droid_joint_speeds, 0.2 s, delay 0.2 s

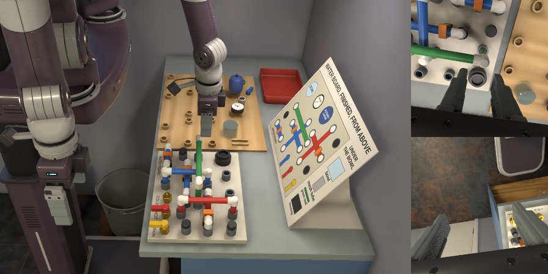R joints 80 15 17 147 -3 1 -77, 94 -381 247, 0 0 -100, 0 100 0, 94. L joints -36 27 52 80 1 21 35, 355 -27 144, 0 0 -100, 1 100 0, 37. Torso joints 928. Base. Camera 322 -905 828, 3 77 -63, 100 -1 4

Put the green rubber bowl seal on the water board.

[0.00, 0.00, 0.00, 0.00, 0.00, 0.00, 0.00, 0.00, 0.83, 0.01, 0.00, 0.04, 0.02, -0.05, -0.84, 0.61, 0.000, 0.000, 0.000, 0.00]
